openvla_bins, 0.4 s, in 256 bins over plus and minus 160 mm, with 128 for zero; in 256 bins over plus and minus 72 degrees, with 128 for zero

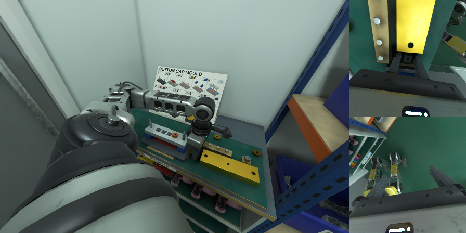R 294 310 -96, 0 82 58, 53 49 -69, 110. L 90 147 475, 0 82 58, -55 48 -68, 34. Base. Head 58 35. Camera 1251, 0 -82 -58

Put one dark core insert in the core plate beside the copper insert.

128 128 128 128 128 128 255 128 128 128 129 128 128 0 128 128 128 128 128
